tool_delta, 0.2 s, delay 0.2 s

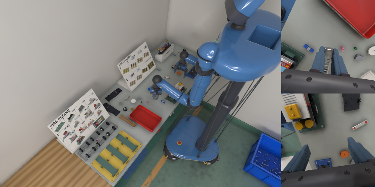R 367 1316 1287, -1 100 0, -79 0 61, 93. L 125 1324 1012, -1 100 -1, -99 0 17, 20. Base. Camera 1444, 0 78 62, 100 0 0

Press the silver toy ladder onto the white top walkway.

R425519510500499500501 L463464497501500446480 B500500500
